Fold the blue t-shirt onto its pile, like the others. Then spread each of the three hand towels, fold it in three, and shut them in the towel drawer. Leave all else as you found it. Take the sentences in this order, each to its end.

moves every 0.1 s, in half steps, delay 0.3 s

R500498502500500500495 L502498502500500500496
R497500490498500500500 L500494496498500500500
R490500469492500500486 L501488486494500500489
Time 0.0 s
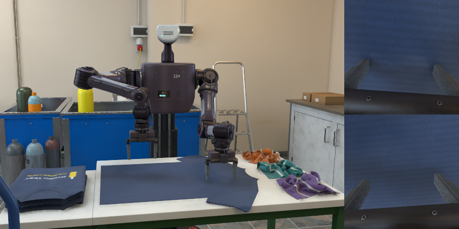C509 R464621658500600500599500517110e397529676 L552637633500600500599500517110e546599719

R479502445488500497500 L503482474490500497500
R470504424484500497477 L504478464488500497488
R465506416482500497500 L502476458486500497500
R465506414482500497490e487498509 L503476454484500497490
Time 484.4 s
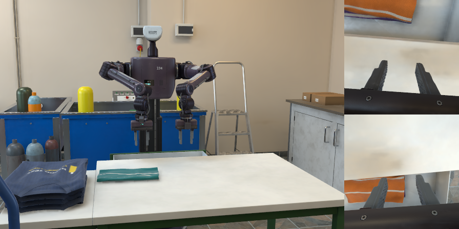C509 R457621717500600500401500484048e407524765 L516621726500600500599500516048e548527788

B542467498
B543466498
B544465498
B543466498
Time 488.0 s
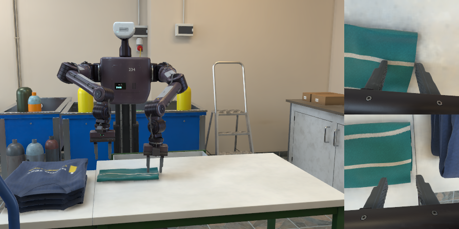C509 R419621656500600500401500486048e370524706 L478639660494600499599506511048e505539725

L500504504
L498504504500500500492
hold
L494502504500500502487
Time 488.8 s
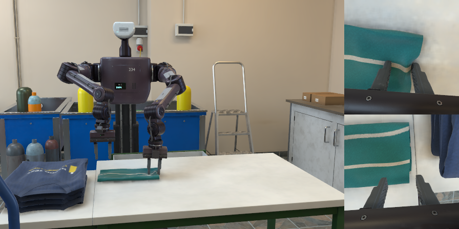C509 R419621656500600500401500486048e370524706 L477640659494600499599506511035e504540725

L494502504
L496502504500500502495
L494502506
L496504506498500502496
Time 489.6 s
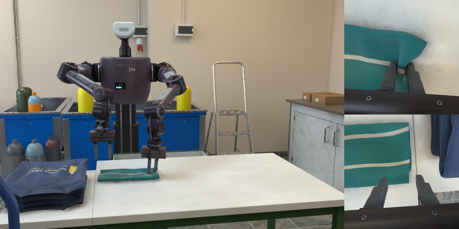C509 R419620656500600500401500486048e370524706 L475640659491600498599509511017e504540725

L494502506500500506500
L494502506500500508496
L496502506500500506500
L496502504500500506500
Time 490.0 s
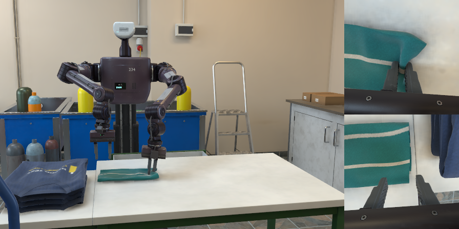C509 R419621656500600500401500486048e370524706 L474640659487599498598513511010e505541725

hold
hold
hold
hold
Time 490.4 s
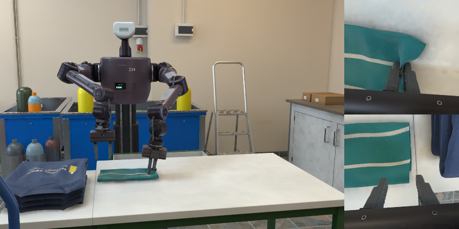C509 R419620656500600500401500486048e370524706 L473640659483599498598517511007e507541726

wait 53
R504504502 L498500504
R510510502500502500500 L500496504
R516518502 L504492506
R522520503498502500500 L510488506
R524520505498504500500 L518488507
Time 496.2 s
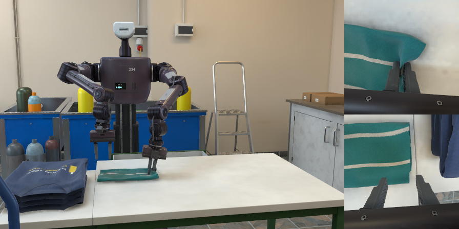C509 R420621656500600500401500486048e371525705 L473640659483599498598517511007e507541726

R524518505 L522490507
R522518505 L526494507e506492502
R520516503 L530496507
R518514505 L532498505
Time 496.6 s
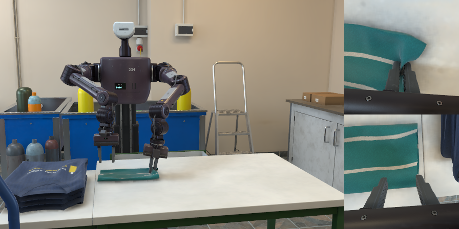C509 R425626656500600500401500489048e376528705 L476638659483599498598517511006e511540727

R514512504 L532498505
R510506504 L524498505
R506502502 L514496504
hold
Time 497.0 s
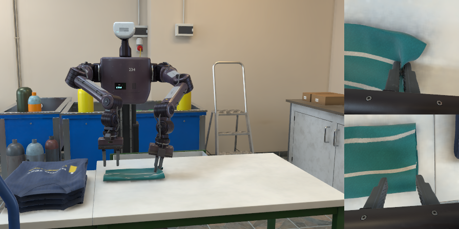C509 R429630657500600500401500488048e381531706 L483638660483598498598517511006e514538728

L500498504
hold
hold
hold
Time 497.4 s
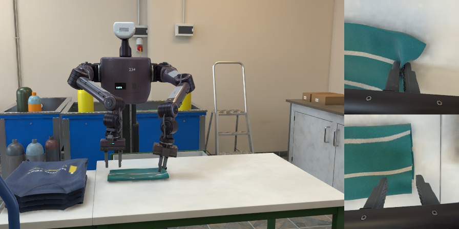C509 R431631656500600500401500488048e382531706 L486638660483598498598517511006e515538728

hold
R498498504 L500498506
R496498506
L498498506
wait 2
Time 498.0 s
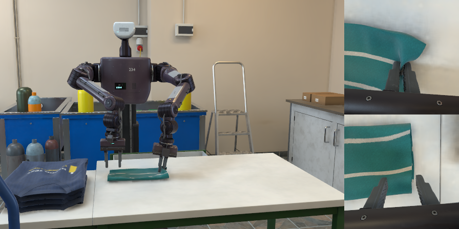C509 R430631657500600500401500489048e382531706 L486638660483598498598517511006e516538728

hold
R494520498500500494500
R490540494502500488500
R490534496
R496518498
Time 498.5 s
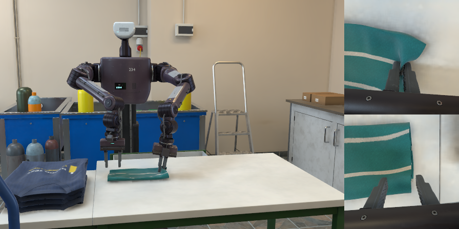C509 R431631657501600500401501488048e381532706 L485638660483598498598517511006e516538728

R500514502
R500516504
R500512504
R498508504498500500495
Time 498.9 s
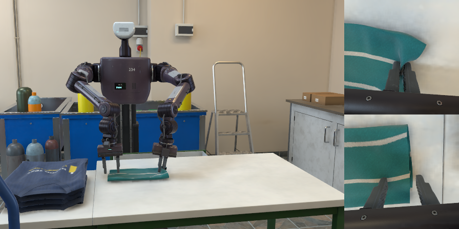C509 R429638655505600501401505489048e381536706 L485638660483598498598517511006e516538728

hold
R498502504500500500491
R500502504
R502502504500500498494
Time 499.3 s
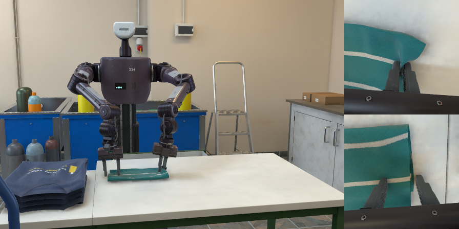C509 R429640655505600500401505488048e381537706 L485638661483598498598517511006e516538728

R504502504
R502502504500500498496
hold
R502502504500500500496
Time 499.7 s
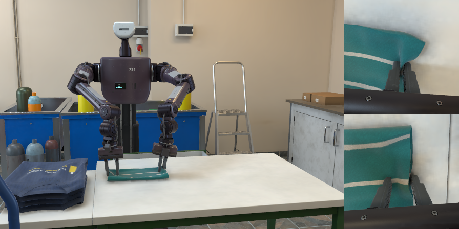C509 R430640655506600500401506488033e381538706 L485638661483598498598517511006e515538728

R504502506500500498500
R504502506500500498495
R504502504500500498500
R502502504502500498496
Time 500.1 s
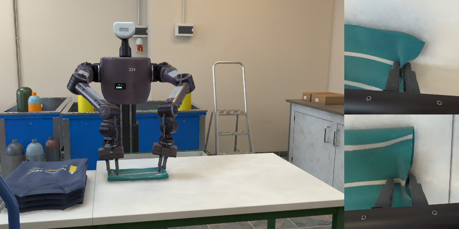C509 R431640655507600500401507488025e381538706 L485638661483598498598517511006e515538728

R502502506
R502502506500500498495
R504502504500500496500
R504502504500500494496
